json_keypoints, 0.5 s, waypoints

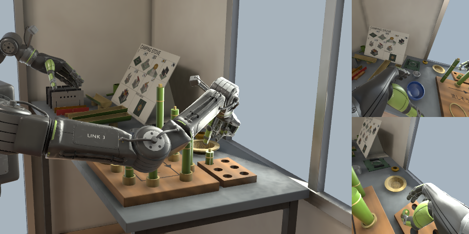R 672 -213 103, -10 38 -92, 96 27 0, 40, tips 15 19 125, 24 74 126, 7 74 126, -10 40 66, -21 39 59. L 450 250 216, 17 -68 -71, -97 -25 1, 96, tips 15 12 123, 21 -106 124, 4 -106 125, -13 -107 122, -28 -104 102. Base. Camera -388 -1268 582, 63 73 -27, 76 -65 2
{"right": {"points": [685.0, -257.7, 213.7, 643.6, -220.9, 103.1, 701.3, -204.4, 103.3], "thumb": [15.0, 19.3, 124.6], "index": [24.0, 74.3, 125.7], "middle": [6.5, 74.4, 125.6], "ring": [-10.0, 40.2, 65.8], "little": [-21.1, 39.5, 59.3]}, "left": {"points": [428.6, 331.9, 301.6, 393.4, 235.3, 216.8, 505.6, 264.8, 216.0], "thumb": [15.0, 12.0, 123.1], "index": [21.1, -105.7, 124.2], "middle": [4.0, -106.2, 125.3], "ring": [-12.6, -106.9, 121.5], "little": [-28.2, -104.4, 102.2]}, "base": [0.0, 0.0, 0.000]}

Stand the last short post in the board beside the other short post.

{"right": {"points": [684.3, -258.2, 165.6, 642.8, -221.4, 55.0, 700.3, -205.0, 55.1], "thumb": [14.9, 19.5, 124.6], "middle": [6.6, 74.3, 125.7], "ring": [-10.1, 40.2, 65.6], "little": [-21.5, 39.5, 59.2]}, "left": {"points": [428.7, 331.8, 301.6, 393.6, 235.3, 216.7, 505.8, 264.7, 215.9]}, "base": [0.0, 0.2, 0.000]}
